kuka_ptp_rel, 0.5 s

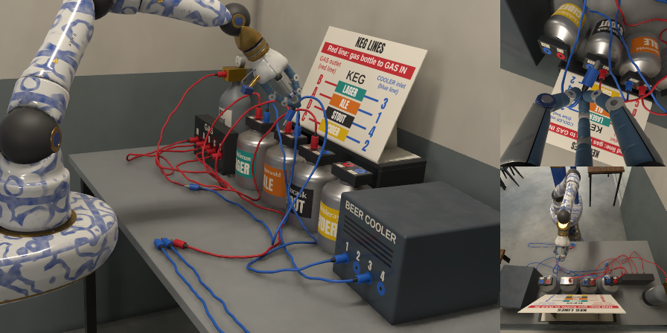R joints -56 42 -63 84 37 37 -86, 701 112 1108, 63 -13 -77, 22 98 2, 3, tips 0 -13 148, 4 5 147, -7 5 147. Torso joints 544. Base. Camera -122 -1206 1478, 45 83 -33, 89 -46 6

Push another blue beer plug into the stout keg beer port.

PTP_REL {A1 4.25, A2 12.52, A3 6.29, A4 0.29, A5 7.18, A6 -30.84, A7 2.65}
GRIP(0.0)
